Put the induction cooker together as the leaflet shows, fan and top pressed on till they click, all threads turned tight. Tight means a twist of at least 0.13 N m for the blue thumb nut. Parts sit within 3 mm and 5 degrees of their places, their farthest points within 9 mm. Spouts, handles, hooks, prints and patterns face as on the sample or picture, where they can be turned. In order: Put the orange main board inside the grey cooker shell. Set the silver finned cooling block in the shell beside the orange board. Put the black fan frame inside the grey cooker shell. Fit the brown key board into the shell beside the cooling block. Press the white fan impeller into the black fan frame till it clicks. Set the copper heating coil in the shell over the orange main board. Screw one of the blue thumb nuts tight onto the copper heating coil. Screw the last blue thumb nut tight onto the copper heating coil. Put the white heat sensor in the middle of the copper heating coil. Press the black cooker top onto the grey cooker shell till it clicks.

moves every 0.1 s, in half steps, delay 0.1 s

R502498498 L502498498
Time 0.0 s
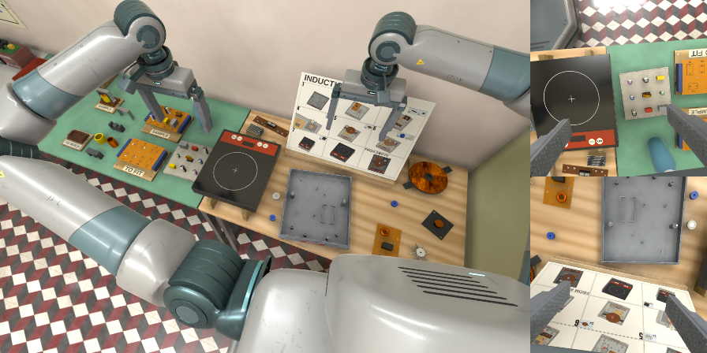C561 R556644365500600500405500530128e630586324 L442636369500600500405500530128e380589315

B499502498
B497509494
B493518488
B490528482
B487536476
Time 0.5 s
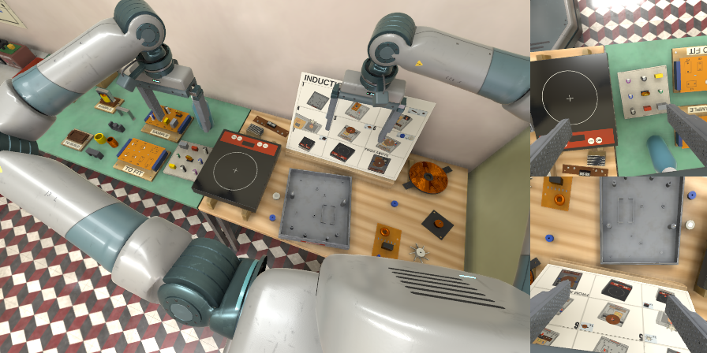C561 R555644364500600500405500533128e628586322 L441636370500600500405500532128e378589317

B485544471
L500498498 B482551466
B480557462
B479562459
B478566457
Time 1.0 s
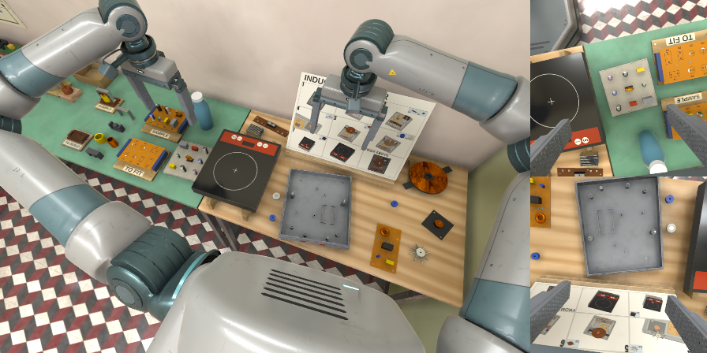C561 R543644359500600500410500543128e612586310 L431636379500600500410500543128e363589332

B478568455
B477569454
B477569454
B477568455
B479565457
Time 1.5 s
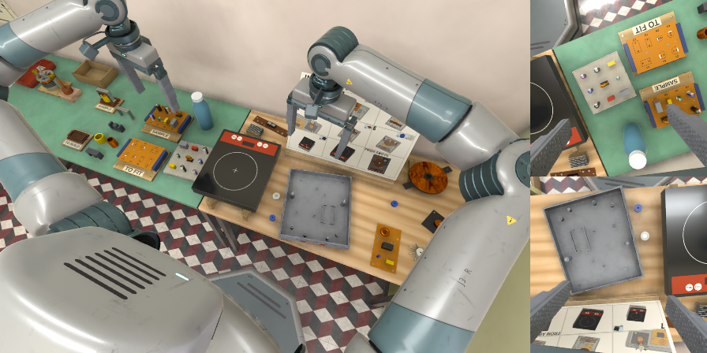C561 R526644356500600500418500557128e587586296 L419636393500600500418500557128e345589357

B480560460
B481555463
B483549467
B485542472
B488533478
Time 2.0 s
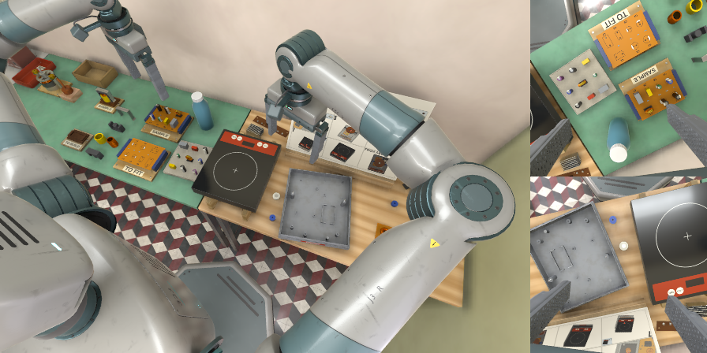C561 R513644355500600500426500568128e564586287 L411636406500600500426500568128e333589382

B491524484
B495515490
B498507495
hold
hold
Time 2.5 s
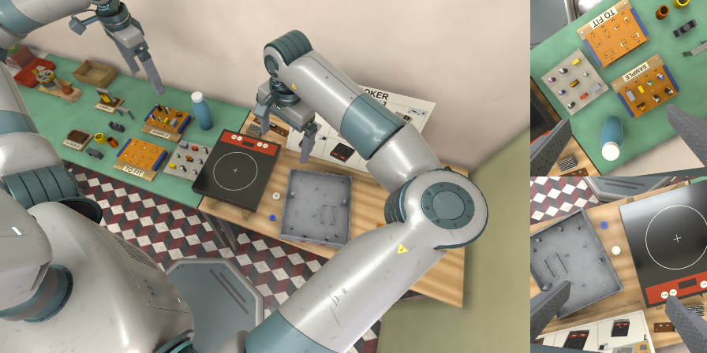C561 R508644355500600500429500571128e555586284 L409636411500600500429500571128e329589392

hold
hold
R505504493500504500484
R518510485500508500468
R539524473500516500500
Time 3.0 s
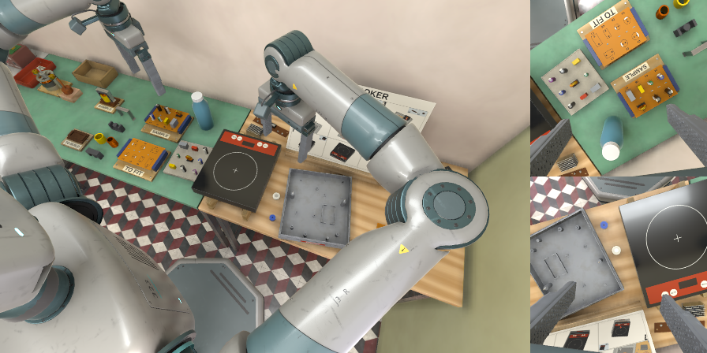C561 R509644355500600500430500571099e555586284 L409636411500600500429500571128e329589392

R557534460500524500484
R579550445500532500500
R594562435500540500484
R605570427500544500500
R611572424500546500484
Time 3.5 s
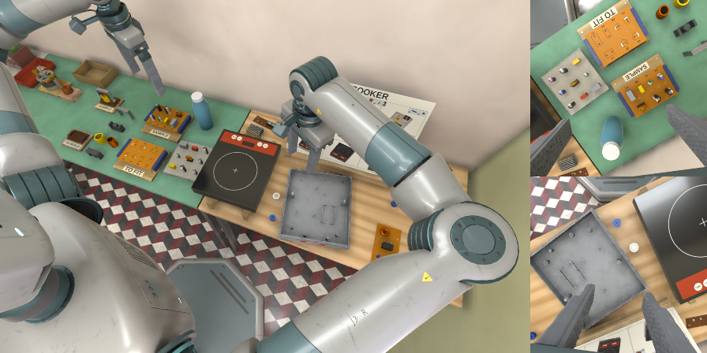C561 R522652346500600500445500583064e563591274 L409636411500600500429500571128e329589392

R612572422500548500500e557542397
R612572422500548500484
R612572422500548500500
R612574422500548498500
R612572422500548498500
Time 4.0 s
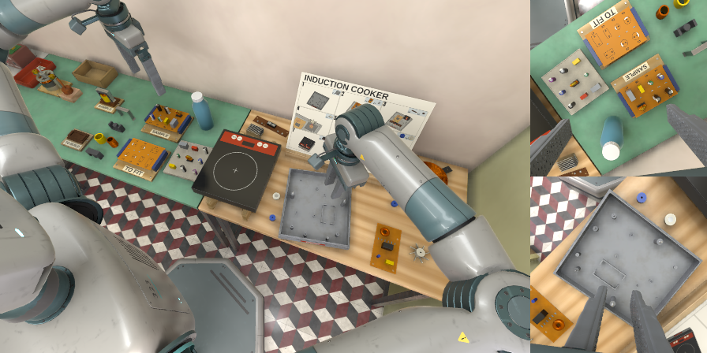C561 R543667331500600500474500597032e574599254 L409636411500600500429500571128e329589392

R612574422500548498500
R612572422500548500500
R612574422500548500500e518540407
R614572422500548500500e512532414
R611572424500546498500
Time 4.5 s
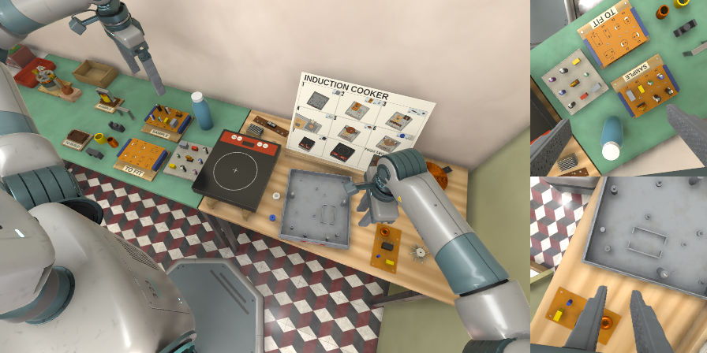C561 R565682316500600500507500600032e579608234 L409636411500600500429500571128e329589392

R601564430500542498500
R587556440502536498500
R564540455502528500500
R544528468502520500500
R524516481
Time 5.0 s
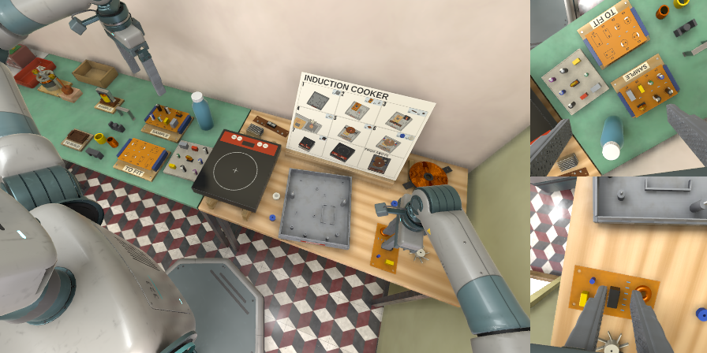C561 R583693304500600500532500595032e580614220 L409636411500600500429500571128e329590392

R513506490
hold
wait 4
R498496498
hold
hold
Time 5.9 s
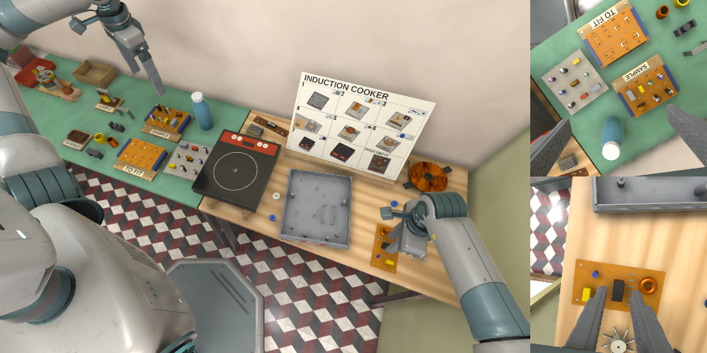C561 R585695302500600501535500594032e580615218 L409636411500600500429500571128e329589392

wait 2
R500504498
R500512498
R499526496
R499534496
R499534496
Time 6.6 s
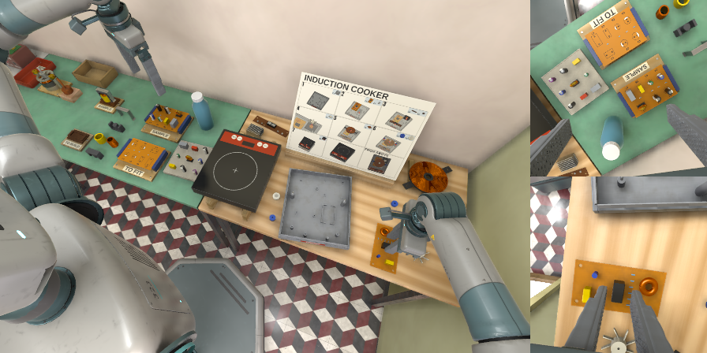C561 R585696302500600501535500594032e580616218 L409636411500600500429500571128e329589392

R502528498
R500516498
R500508498
hold
R500500498500500500477
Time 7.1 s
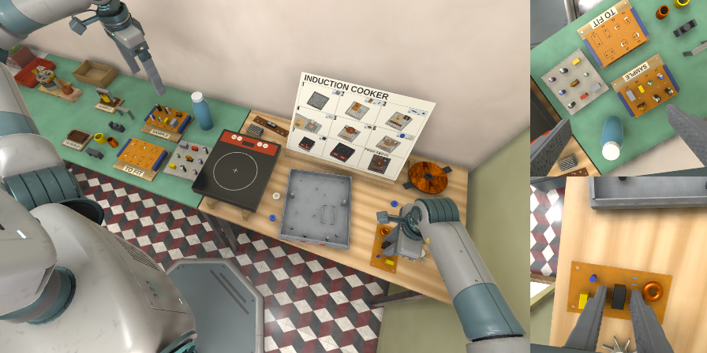C561 R585701302500600500535500594032e580618218 L409636411500600500429500571128e329589392

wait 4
R500498498500500500493
hold
hold
R500488498 L508502499500500500492
R498474498 L518508500500498500483
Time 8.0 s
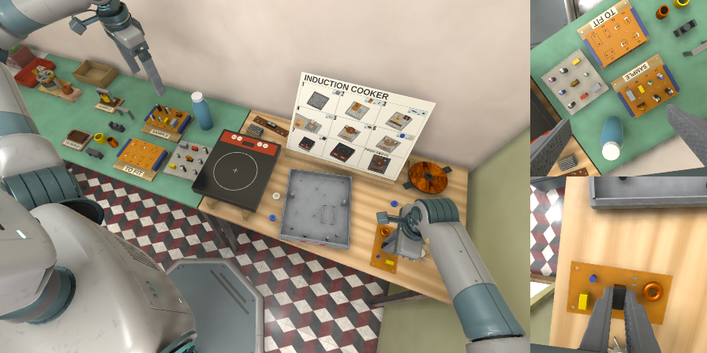C561 R585701302500600500535500594015e580618218 L409636411500600500429500571128e329589392

R494448503 L540518501500496500500e533488520
R487428508 L561530502500494500492e548482528
R469414522500496500500 L585542502500492500500
R445416538 L605554504500490500491
R419432556500492500500 L620560504502488498500
